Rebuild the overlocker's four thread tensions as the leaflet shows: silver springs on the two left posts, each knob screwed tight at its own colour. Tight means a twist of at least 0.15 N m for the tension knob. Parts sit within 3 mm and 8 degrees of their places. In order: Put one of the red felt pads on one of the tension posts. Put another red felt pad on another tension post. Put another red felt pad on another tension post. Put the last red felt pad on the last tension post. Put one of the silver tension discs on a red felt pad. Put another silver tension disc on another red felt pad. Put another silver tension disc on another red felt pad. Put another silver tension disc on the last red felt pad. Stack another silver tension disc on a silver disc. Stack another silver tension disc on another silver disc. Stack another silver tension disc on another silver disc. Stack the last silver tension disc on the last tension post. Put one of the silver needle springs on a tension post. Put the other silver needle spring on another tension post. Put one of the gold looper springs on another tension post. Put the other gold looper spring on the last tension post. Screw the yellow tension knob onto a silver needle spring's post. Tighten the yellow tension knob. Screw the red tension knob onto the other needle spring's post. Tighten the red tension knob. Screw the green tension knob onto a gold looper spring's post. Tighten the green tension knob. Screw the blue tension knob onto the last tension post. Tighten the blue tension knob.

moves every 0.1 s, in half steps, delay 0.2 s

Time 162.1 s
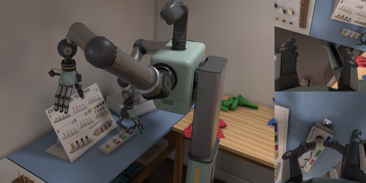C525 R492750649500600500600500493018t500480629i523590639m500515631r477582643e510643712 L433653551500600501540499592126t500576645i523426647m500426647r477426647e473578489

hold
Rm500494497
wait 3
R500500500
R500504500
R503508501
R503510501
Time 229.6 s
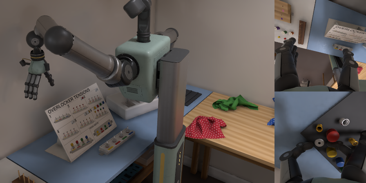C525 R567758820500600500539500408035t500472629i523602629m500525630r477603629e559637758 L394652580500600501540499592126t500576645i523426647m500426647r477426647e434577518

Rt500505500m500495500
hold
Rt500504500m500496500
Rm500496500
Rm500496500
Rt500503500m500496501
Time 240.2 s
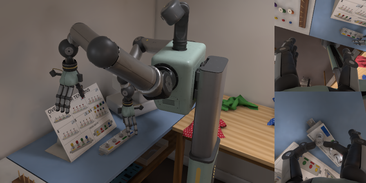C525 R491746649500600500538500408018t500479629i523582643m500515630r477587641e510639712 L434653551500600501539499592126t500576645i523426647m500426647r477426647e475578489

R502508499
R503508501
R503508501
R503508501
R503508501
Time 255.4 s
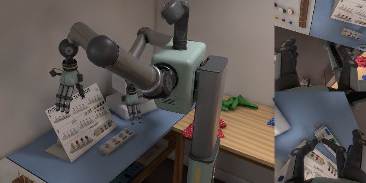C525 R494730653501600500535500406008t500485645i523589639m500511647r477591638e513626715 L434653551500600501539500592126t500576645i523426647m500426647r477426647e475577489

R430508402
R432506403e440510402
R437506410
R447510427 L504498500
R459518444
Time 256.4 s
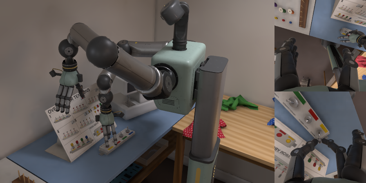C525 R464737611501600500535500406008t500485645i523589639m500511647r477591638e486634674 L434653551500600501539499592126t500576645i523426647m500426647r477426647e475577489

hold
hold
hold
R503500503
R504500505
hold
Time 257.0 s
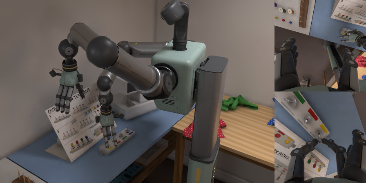C525 R464738611500600500535500406008t500485645i523589639m500511647r477591638e486635674 L434653551500600501539499592126t500576645i523426647m500426647r477426647e475577489

hold
hold
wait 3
R501500502
R502504504
R502506504
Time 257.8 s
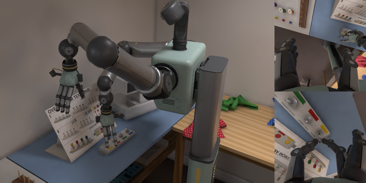C525 R464738612500600500535500406008t500485645i523589639m500511647r477591638e486635674 L434653551500600501539499592126t500576645i523426647m500426647r477426647e475577489

R503508501
R503506501
R503504501
R503504501
R504506500
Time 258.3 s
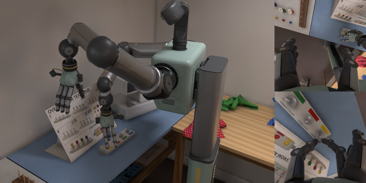C525 R464740612500600500535500406008t500485645i523589639m500511647r477591638e486636674 L434653551500600501539499592126t500576645i523426647m500426647r477426647e475577489

R504506500
R503506501
R503508501
R503510501
R501510502
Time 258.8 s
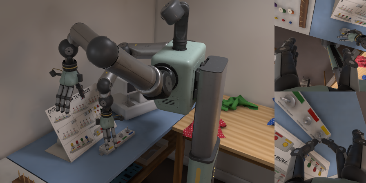C525 R464742612500600500535500406008t500485645i523589639m500511647r477591638e486638674 L434653551500600501539499592126t500576645i523426647m500426647r477426647e475577489

R501508502
R503508501
R503508501
R503510501
R503510501t500504498m500495498
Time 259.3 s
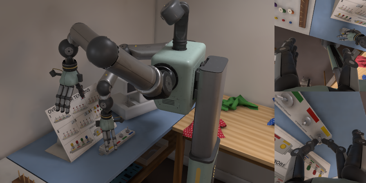C525 R464745612500600500535500406008t500485645i523589639m500511647r477591638e486640673 L434653551500600501539499592126t500576645i523426647m500426647r477426647e475577489

R503506501
R503504501
hold
hold
hold
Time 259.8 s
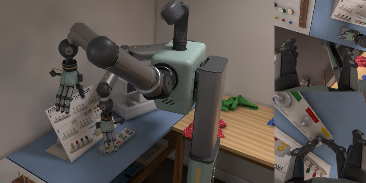C525 R464747612500600500535500406008t500485644i523589639m500511647r477591638e486641673 L434653551500600501539499592126t500576645i523426647m500426647r477426647e475577489

Rt500502499m500497499r500502499
Rt500500501m500499500r500501500
Rt500499500m500501500
Rt500499500
R503498501m500501500
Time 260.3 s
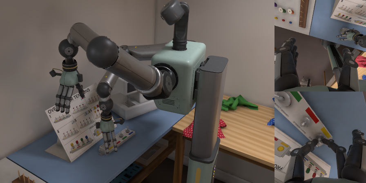C525 R464747612500600500535500406009t500484645i523589639m500511647r477592638e486641673 L434653551500600501539499592126t500576645i523426647m500426647r477426647e475577489

Rt500498500m500502500
Rt500495500i500501499m500505500
Rt500494500i500507495m500507500r500507495
Ri500510493r500505496
Rt500498500i500510493
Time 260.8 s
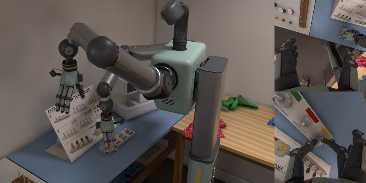C525 R464747612500600500535500406016t500481645i523589639m500515647r477591639e486641673 L434653551500600501539499592126t500576645i523426647m500426647r477426647e475577489

Ri500507494r500504497
Rr500505496
Ri500502498
Ri500504496r500504497
R503488501i500504496r500504497
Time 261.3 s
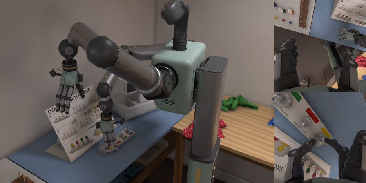C525 R464747612500600500535500406024t500478645i523598633m500520647r477595635e486641673 L434653551500600501539499592126t500576645i523426647m500426647r477426647e475577489

R503468501i500504496
R510446513r500504496e501464517
R527430532i500504496r500504496e511452543
R546436558e521454567
R564464583r500502498e538468590
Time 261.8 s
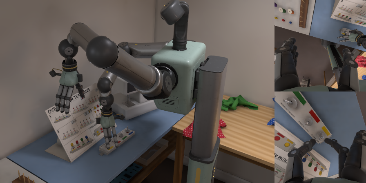C525 R465739614500600500535500406024t500478645i523599633m500520647r477598633e487637675 L434653551500600501539499592126t500576645i523426647m500426647r477426647e475577489

R575484598
R576490602i500504496
R577492599r500502498
R575492598r500503497
R575492598502502499500i500504496e588488588
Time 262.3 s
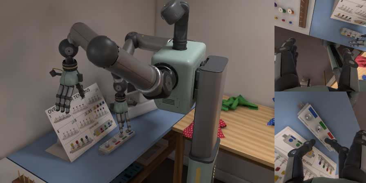C525 R485731640500600500535500406024t500478645i523598633m500520647r477596635e502629705 L434653551500600501539499592126t500576645i523426647m500426647r477426647e475577489

R577492599e599486583
R577494599r500505496e612488579
R577496599e630496575
R576498600i500504496e643500565
R576500600r500504496e652500550
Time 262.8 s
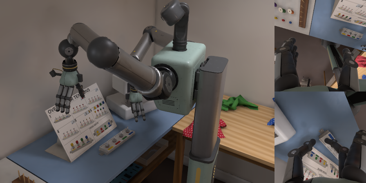C525 R503729665500600500534500406024t500478645i523598633m500520647r477596635e525626724 L434653551500600501539499592126t500576645i523426647m500426647r477426647e475578489

R577500599502502499500r500504497e665508535
R583498596i500506494e677514517
R587500590e676518496
R591500586
R592500583i500504496
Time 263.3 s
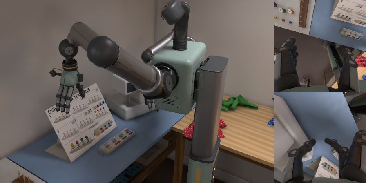C525 R525729692500600500534500406024t500478645i523598633m500520647r477601630e570628736 L434653551500600501539499592126t500576645i523426647m500426647r477426647e475577489

R595500580500502500500e654520442
R594500578e630498437
R596498582e602476439
R591498586e576464444
R587498590i500504496
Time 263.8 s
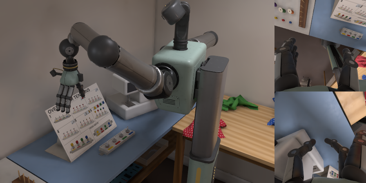C525 R550729714500600499533499406024t500478645i523598633m500520647r477603629e615632723 L435652552500600501539499592126t500576645i523426647m500426647r477426647e475577489

R583498592502500499500
R581500593
R580502591502502499500e523494479
R583504592i500504496e517502484
R580506591e505500496
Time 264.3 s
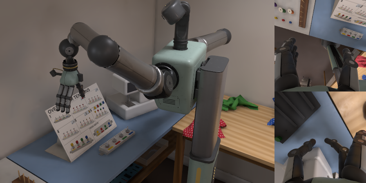C525 R576729743500600499532499405024t500478645i523598633m500520647r477603629e632625710 L434652552500600501539499592126t500576645i523426647m500426647r477426647e474577489

R583506592e497500503
R580504591
R580506591i500504496
R578506590
R579506587502502499500
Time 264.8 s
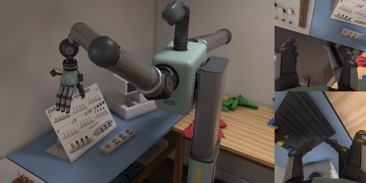C525 R595731766500600499532499405024t500478645i523598633m500520647r477603629e631625711 L435652552500600501539499592126t500576645i523426647m500426647r477426647e475578490

R571504580
R561506567i500504496
R545508546
R528510527
R514508511
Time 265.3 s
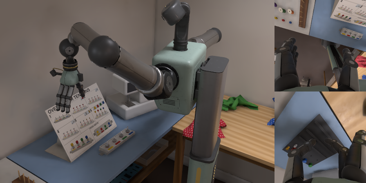C525 R614734788500600499531499405024t500478645i523598634m500520647r477603629e619627721 L435652552500600501539499592126t500576645i523426647m500426647r477426647e475578490

Ri500504496
R501498497
hold
hold
Ri500504497
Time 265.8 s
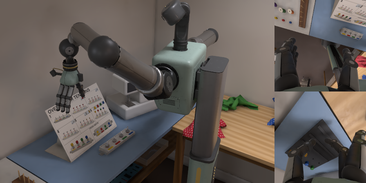C525 R616735791500600500531500405024t500478645i523597634m500520647r477603629e615628724 L435652552500600501539499592126t500576645i523426647m500426647r477426647e475578489

hold
R500498496
Ri500504496
R500496496
Ri500504497
Ri500502498
Ri500504496 B501500500
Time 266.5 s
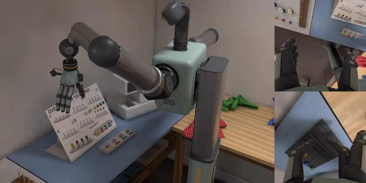C525 R616735790500600500531500405024t500478645i523599632m500520647r477603629e615628723 L435652552500600501539500592126t500576645i523426647m500426647r477426647e475578490

Ri500502498 B507499500
B519496499
B533494499
B544492499
B550491499
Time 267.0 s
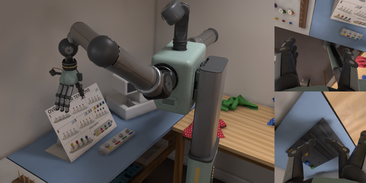C525 R614735791499600500531500405024t500478645i523603629m500520647r477603629e612628725 L433652553499600501540499592126t500576645i523426647m500426647r477426647e472578492

B552490499
B551491499
B544492499
B534494499
B521496499
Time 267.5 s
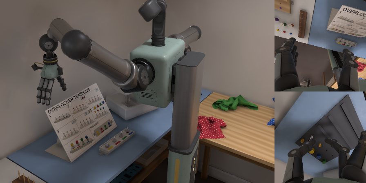C525 R589735809500600499531499405024t500478645i523603629m500520647r477603629e587628743 L406653571500600500540500592126t500576645i523426647m500426647r477426647e445578510

hold
hold
hold
hold
hold
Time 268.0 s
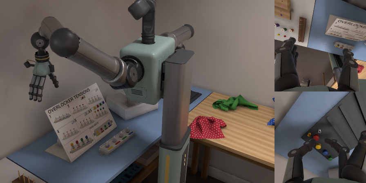C525 R584735813500600499530499405024t500478645i523603629m500520647r477603629e583628745 L400652576500600501540500592126t500576645i523426647m500426647r477426647e441578512

hold
hold
hold
hold
hold
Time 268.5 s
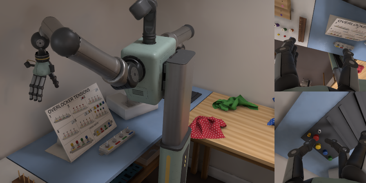C525 R583735813500600499530499405024t500478645i523603629m500520647r477603629e582628746 L400653576500600501540500592126t500576645i523426647m500426647r477426647e440578513

R499512498
R498528501
R497542503
R501546502502498499500
R502536499
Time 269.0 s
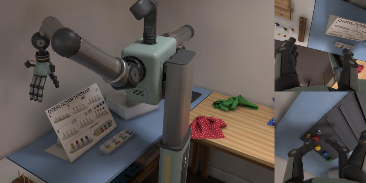C525 R584738813500600499530499405024t500478645i523603629m500520647r477603629e581629747 L401652575500600501540499592126t500576645i523426647m500426647r477426647e440578513

R503520497
R503506497
R501500497
hold
hold
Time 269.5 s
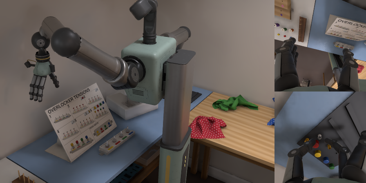C525 R584747813500600500531500405024t500478645i523603629m500520647r477603629e577632749 L401652575500600501540499592126t500576645i523426647m500426647r477426647e440578513

hold
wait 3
R499508498501502502500
R499518498501506502500
R499522498500506500500
R501520497500506500500
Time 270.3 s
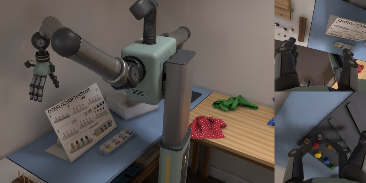C525 R584749813500600500529500404024t500478645i523603629m500520647r477603629e576633749 L401652575500600501540499592126t500576645i523426647m500426647r477426647e440578513

R501514497
R501508497
hold
hold
R501498497
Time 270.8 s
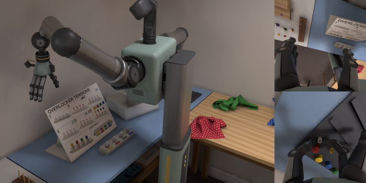C525 R584753813500600500527500404024t500478645i523603629m500520647r477603629e574634750 L400652575500600501540499592126t500576645i523426647m500426647r477426647e440578513

hold
Rt500501500m500497499
Rt500504500m500494499
Rm500494500
Rt500504500
Rt500504500m500496500
Rt500504500m500495500
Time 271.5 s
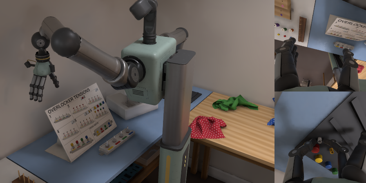C525 R584753813500600500527500404017t500481645i523603629m500515646r477603629e574634750 L400652575500600501540499592126t500576645i523426647m500426647r477426647e440578513

Rt500504500m500495500
Rt500502500m500499500
Rt500502499i500498502m500495498r500498501
Rt500503499i500494505m500494497r500494505
Rt500504499m500493497r500494505
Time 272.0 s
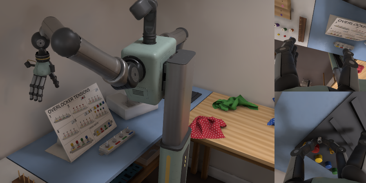C525 R584753813500600500527500404010t500484645i523603629m500512647r477603629e574634750 L400652575500600501540499592126t500576645i523426647m500426647r477426647e440578513

R501494497i500494505r500495504
R501488497i500494505r500494505
R501472497i500494505r500493505
R501456497r500494504e518478492
R501440497i500499501r500497502e522470490
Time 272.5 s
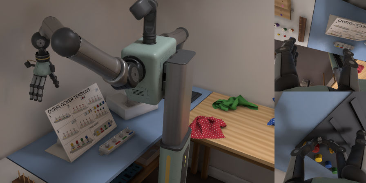C525 R584752813500600500527500404009t500485645i523596635m500511647r477596635e574634750 L400652575500600501540500592126t500576645i523426647m500426647r477426647e440578513

R503432497i500502498r500498501
R501444497
R501464497
R501482497
hold
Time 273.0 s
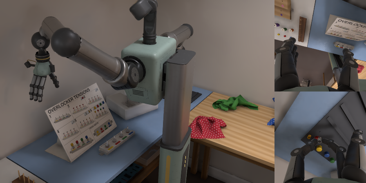C525 R584738813500600500527500404008t500485645i523592638m500511647r477589639e581627747 L401652575500600501540499592126t500576645i523426647m500426647r477426647e440578513

R499498498
hold
hold
B492502500
B478504500
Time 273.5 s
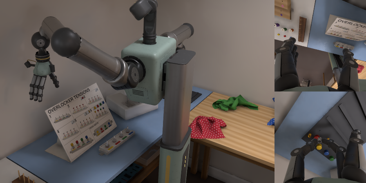C525 R584736813500600500527500404008t500485645i523590639m500511647r477589639e581626746 L400652575500600501540500592126t500576645i523426647m500426647r477426647e440578513

B463507500
B452509501
B446510501
B446510500
B452509500
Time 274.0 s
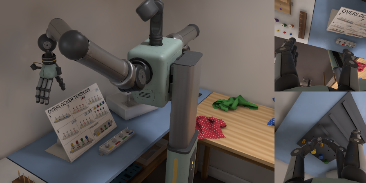C525 R595736805500600500527500404008t500485645i523590639m500511647r477589639e594626738 L412653567500600500540500592126t500576645i523426647m500426647r477426647e453578504

B462507501
B474505501
hold
hold
hold
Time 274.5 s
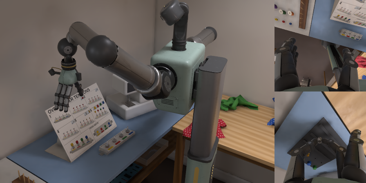C525 R615736791499600500527500404008t500485645i523590639m500511647r477589639e612626725 L433652553499600501540499592126t500576645i523426647m500426647r477426647e472578491

hold
hold
hold
hold
hold
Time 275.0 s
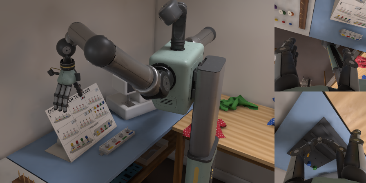C525 R614736792500600500527500404008t500485645i523590639m500511647r477589639e612626725 L432653554500600501540500592126t500576645i523426647m500426647r477426647e472578491

hold
R491488489
R481478473
R462478445 L504498494
R442484421
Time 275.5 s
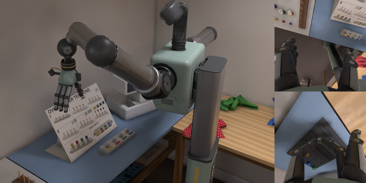C525 R614735791500600500527500404008t500485645i523590639m500511647r477589639e613625724 L432652553500600501540500592126t500576645i523426647m500426647r477426647e473578491

R428488409
R422490406e539486465
R420492405e533494470
R422492406e520494480
R424492405e515494484
